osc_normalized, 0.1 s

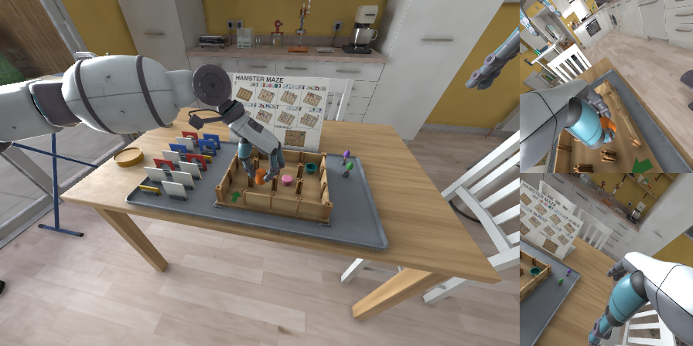R 693 -351 368, 0 0 -100, 100 0 0, 119, tips 21 -14 152, 30 130 154, 6 130 155. L 639 97 127, -1 0 -100, 0 100 0, 23, tips 22 -37 153, 30 -79 155, 6 -81 154. Base. Head 12 42. Camera 262 17 477, 73 15 -67, 21 -98 0

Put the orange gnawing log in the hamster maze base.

[0.000, 0.000, 0.000, 0.000, 0.000, 0.000, -1.00, 0.000, 0.000, 0.000, 0.000, 0.000, 0.000, 0.000, 0.000, 0.000, -0.005, 0.005, -0.073, -0.003, 0.012, 0.000, 0.86, 0.000, 0.000, 0.000, 0.000, 0.000, 0.000, 0.000, 0.000, 0.000, 0.000, 0.000, 0.000, 0.000, 0.000]
